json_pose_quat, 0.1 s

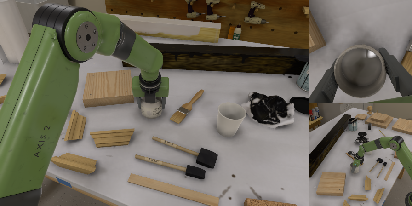R 534 -19 27, 32 11 -94, 34 -94 0, 70. Camera 11 -240 504, 72 29 -64, 37 -93 0
{"arm": {"position": [0.534, -0.019, 0.027], "rotation": [0.029, -0.970, -0.168, -0.172], "gripper": 0.070}}

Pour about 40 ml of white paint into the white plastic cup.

{"arm": {"position": [0.535, -0.019, 0.044], "rotation": [0.029, -0.970, -0.166, -0.174], "gripper": 0.060}}
